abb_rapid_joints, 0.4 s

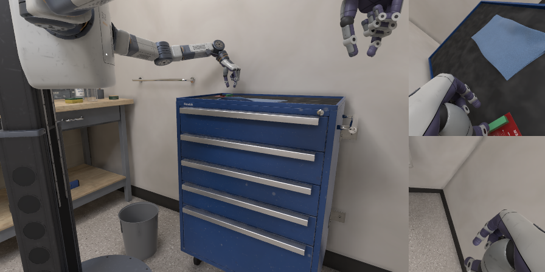R joints 86 54 -68 84 -116 78 -154, 664 -370 1111, 0 -9 -100, 100 -2 0, 11, tips 15 28 125, 15 65 126, 6 44 74, -10 40 66, -22 39 59. L joints 79 52 -61 42 103 -81 -66, 652 488 1024, 3 2 -100, -62 78 -1, 15, tips 15 -26 124, 15 -69 126, 6 -44 74, -10 -40 66, -22 -39 59. Torso joints 712. Base. Camera 282 -797 1057, 17 96 -23, 99 -17 0
T_ROB_R: MoveAbsJ [86.1,54.4,-67.8,83.8,-116.1,77.9,-153.6], vmax, fine, tool0;
T_ROB_R: g_MoveTo 11.5;
T_ROB_R: Set_thumb [15.4,27.9,124.7];
T_ROB_R: Set_index [14.9,65.2,125.6];
T_ROB_R: Set_middle [6.3,43.6,74.1];
T_ROB_R: Set_ring [-9.8,39.8,65.7];
T_ROB_R: Set_little [-21.7,38.7,59.5];
T_ROB_L: MoveAbsJ [79.0,52.4,-60.9,42.0,103.3,-80.8,-65.9], vmax, fine, tool0;
T_ROB_L: g_MoveTo 15.4;
T_ROB_L: Set_thumb [14.6,-25.6,124.0];
T_ROB_L: Set_index [15.2,-68.5,126.1];
T_ROB_L: Set_middle [6.4,-43.6,74.4];
T_ROB_L: Set_ring [-9.9,-40.1,65.6];
T_ROB_L: Set_little [-21.5,-38.8,59.1];
Set_torso [712.3];
Set_base [0.0,0.0,0.0];

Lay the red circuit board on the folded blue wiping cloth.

T_ROB_R: MoveAbsJ [86.1,54.4,-67.8,83.7,-116.1,77.9,-153.6], vmax, fine, tool0;
T_ROB_R: g_MoveTo 11.6;
T_ROB_R: Set_thumb [15.4,27.3,124.2];
T_ROB_R: Set_index [14.4,64.8,125.5];
T_ROB_R: Set_middle [6.2,43.8,73.9];
T_ROB_R: Set_ring [-9.9,40.0,65.7];
T_ROB_R: Set_little [-21.5,38.6,59.5];
T_ROB_L: MoveAbsJ [80.3,50.5,-60.8,36.1,103.5,-84.3,-69.6], vmax, fine, tool0;
T_ROB_L: g_MoveTo 15.1;
T_ROB_L: Set_thumb [14.6,-26.1,124.0];
T_ROB_L: Set_index [15.9,-69.2,126.3];
T_ROB_L: Set_middle [6.3,-43.6,74.5];
T_ROB_L: Set_ring [-9.9,-40.0,65.7];
T_ROB_L: Set_little [-21.3,-38.9,59.2];
